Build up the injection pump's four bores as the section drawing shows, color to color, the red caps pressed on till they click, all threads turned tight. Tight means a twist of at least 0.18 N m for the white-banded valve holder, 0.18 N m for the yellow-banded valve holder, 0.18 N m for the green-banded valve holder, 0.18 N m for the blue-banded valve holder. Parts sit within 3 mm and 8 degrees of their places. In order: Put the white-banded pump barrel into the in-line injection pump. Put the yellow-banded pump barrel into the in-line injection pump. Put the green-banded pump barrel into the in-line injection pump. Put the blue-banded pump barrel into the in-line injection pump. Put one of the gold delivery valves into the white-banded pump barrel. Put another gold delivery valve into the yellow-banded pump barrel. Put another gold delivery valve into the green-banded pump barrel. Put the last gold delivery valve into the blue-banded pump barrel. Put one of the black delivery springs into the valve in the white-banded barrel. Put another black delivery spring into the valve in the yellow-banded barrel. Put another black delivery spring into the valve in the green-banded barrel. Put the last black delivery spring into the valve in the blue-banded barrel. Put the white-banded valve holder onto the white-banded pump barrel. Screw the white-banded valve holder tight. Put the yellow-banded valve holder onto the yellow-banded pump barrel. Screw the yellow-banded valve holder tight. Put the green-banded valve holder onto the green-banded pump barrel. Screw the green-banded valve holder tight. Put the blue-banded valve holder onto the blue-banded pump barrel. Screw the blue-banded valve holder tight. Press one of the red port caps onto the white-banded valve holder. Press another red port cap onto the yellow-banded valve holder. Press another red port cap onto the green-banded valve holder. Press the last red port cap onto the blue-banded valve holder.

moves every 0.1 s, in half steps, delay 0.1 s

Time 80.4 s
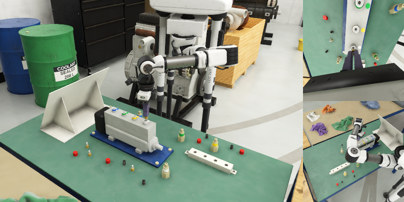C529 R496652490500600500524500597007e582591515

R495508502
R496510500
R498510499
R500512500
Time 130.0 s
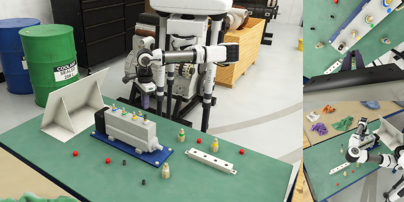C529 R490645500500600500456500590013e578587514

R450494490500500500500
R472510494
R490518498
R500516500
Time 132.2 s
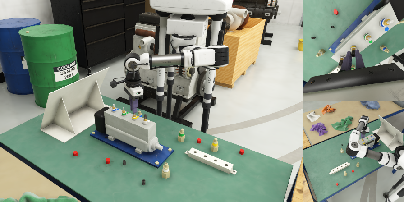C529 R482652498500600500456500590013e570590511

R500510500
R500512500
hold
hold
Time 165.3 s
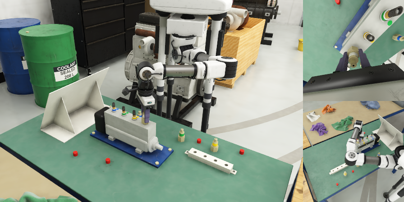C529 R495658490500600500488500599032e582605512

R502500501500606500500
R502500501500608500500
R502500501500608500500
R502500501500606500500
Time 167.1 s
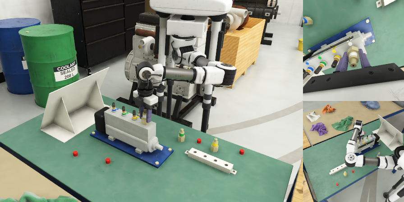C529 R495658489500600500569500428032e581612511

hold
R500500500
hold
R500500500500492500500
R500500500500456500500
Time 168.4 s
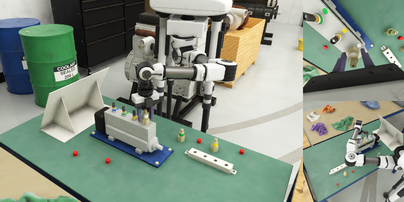C529 R495658490500600500581500559044e582606512

R500500500501394498500
R500500500501394498500
R500500500500394500500
R500500500500392500500
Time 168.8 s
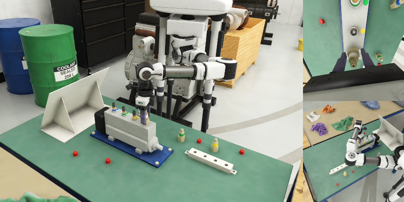C529 R495658490500600500514500599044e582604512

R500500500500392500500
R500500500500394500500
R500500500500394500500
R500500500501394498500
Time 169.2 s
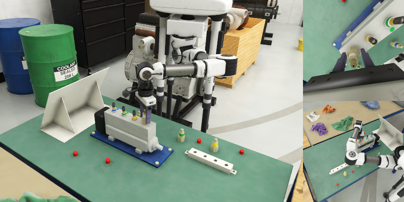C529 R495658490500600500438500578044e582600513

R500500500501394498500
R500498500500394500500
R500498500500392500500
R500500500500392500500e497480505
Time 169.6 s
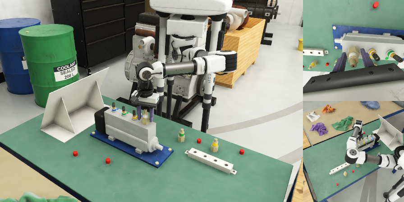C529 R495658490500600500400500510044e581595514

R500500500500394500500
R500500500500394500500
R501500498501394498500
R500500500501394498500e496478505
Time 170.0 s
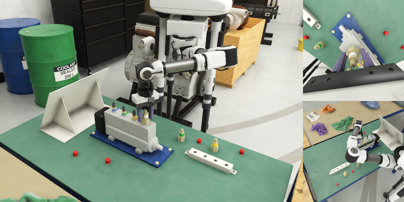C529 R495658490500600500424500435044e580590515

R500500500500400500500
R500500500500438500500
R500498500500478500500
hold
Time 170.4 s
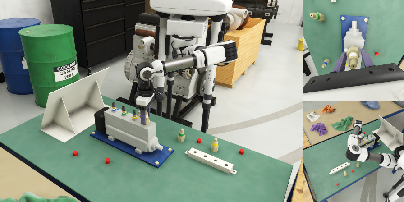C529 R495658490500600500472500404044e580587516

R500500500500500500460
R500500500500500500460
R500500500500500500460
hold
R500500500500502500465
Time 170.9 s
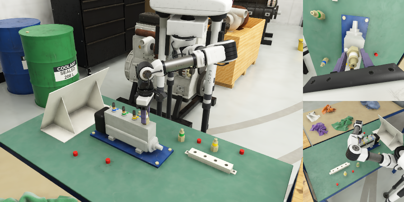C529 R495658490500600500473500404032e580587516

hold
R500500500500508500500
R500500500500542500500
R500500500500582500500
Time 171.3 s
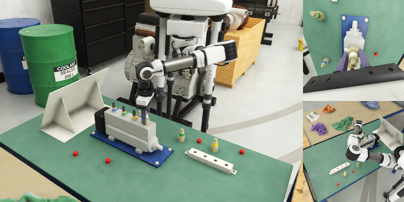C529 R495658490500600500466500406032e580588516

R500500500500600500500
R500502500500604500500
R500502500500604500500
R500502500499604502500e505532494
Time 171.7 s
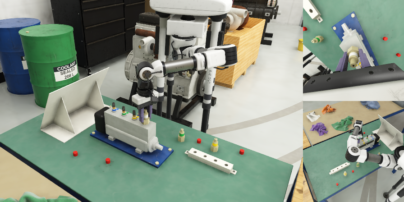C529 R495658490500600500411500454032e581593514

R500502500499604502500
R500502500500604500500
R500502500500604500500
R500502500502604501500
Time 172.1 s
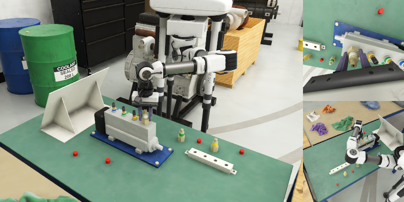C529 R495658490500600500405500530032e581598513

R500502500502604501500
R500502500499604502500
R500502500499604502500
R500502500502604501500
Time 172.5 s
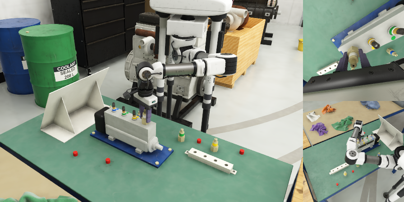C529 R495658490500600500454500589032e582601513

R500502500502604501500e503524497
R500502500502604501500
R500502500502604501500
R500502500502604501500
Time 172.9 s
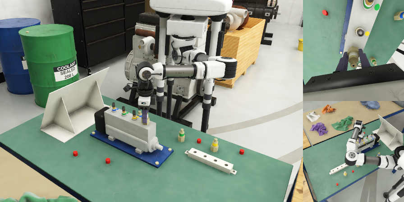C529 R495658490500600500530500595032e582605512

R500502500502604501500
R500502500502606501500
R500502500499606502500
R500502500499604502500
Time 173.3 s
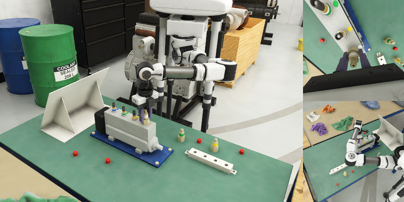C529 R495658490500600500589500546032e582608512

R500502500500604500500
R500502500500604500500e501520498
R500502500500604500500
R500502500500604500500
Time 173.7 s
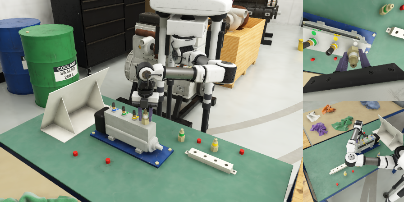C529 R495658490500600500595500470032e581611511

R500502500502604501500
R500502500502596501500
R500502500499560502500
R500502500499522502500
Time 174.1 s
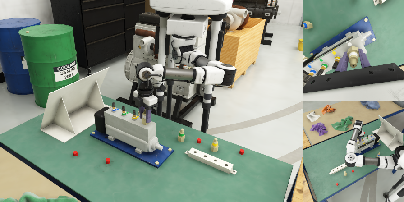C529 R495658490500600500552500414032e581612511

hold
hold
R500502500502500501512
hold
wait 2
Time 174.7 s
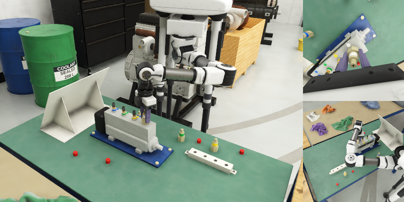C529 R495658490500600500548500412032e581612511

hold
hold
R500500500500492500500
R500498500500454500500
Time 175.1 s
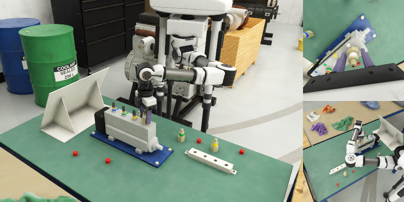C529 R495658490500600500549500413044e581612511

R500500500500414500500
R500500500501398498500
R500500500501394498500e500498500
R500500500500394500500
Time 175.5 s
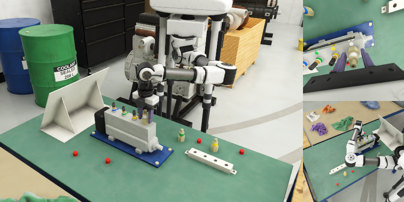C529 R495658490500600500590500457044e581611511

R500500500500394500500
R500498500500392500500
R500498500500392500500
R500500500501394498500
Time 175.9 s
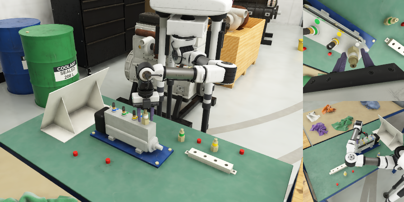C529 R495658490500600500593500536044e582609512

R500502500501394498500
R500500500500394500500
R500500500500394500500
R500500500500394500500
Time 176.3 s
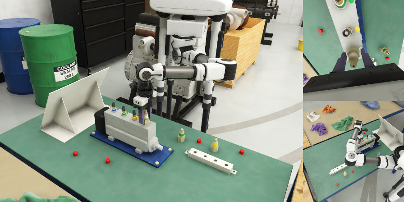C529 R495658490500600500539500592044e582605512

R500500500500392500500
R500500500500392500500
R500500500500394500500e499490502
R500498500500394500500
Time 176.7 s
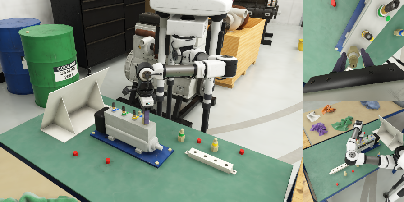C529 R495658490500600500460500592044e582602513

R500500500500394500500
R500500500501394498500
R500500500501394498500
R500500500500392500500
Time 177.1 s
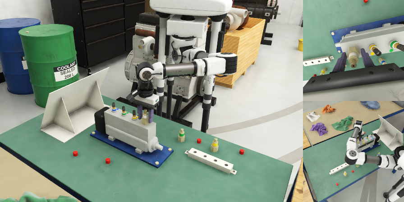C529 R495658490500600500406500535044e581598513

R500500500500392500500
R500500500500394500500
R500498500500394500500e498482504
R502500501500394500500
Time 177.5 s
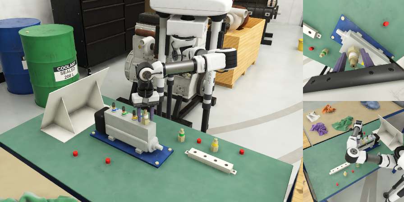C529 R495658490500600500410500457044e581593514

R500500500500400500500
R500500500500438500500
R500500500500478500500
hold
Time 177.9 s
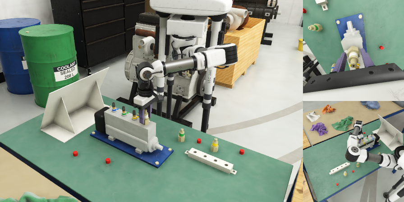C529 R495658490500600500448500414044e581590515

R500500500500500500460
R500500500500502500460
R500500500500502500460
hold
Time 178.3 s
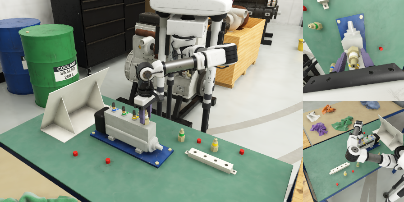C529 R495658490500600500448500415032e581590515

R500500500500500500468
hold
R500500500500506500500
R500500500500544500500
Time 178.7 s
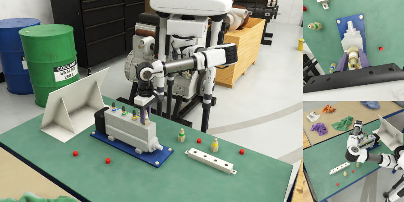C529 R495658490500600500447500415032e581590515

R500500500500586500500
R500500500500604500500
R500500500500606500500
R500500500500606500500e501528494
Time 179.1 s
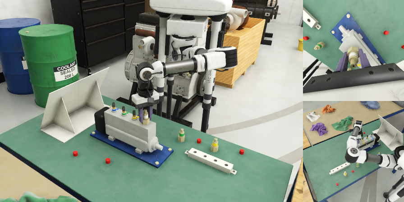C529 R495658490500600500404500471032e581594514

R500500500500606500500
R500500500500606500500
R500500500500608500500
R500500500499608502500
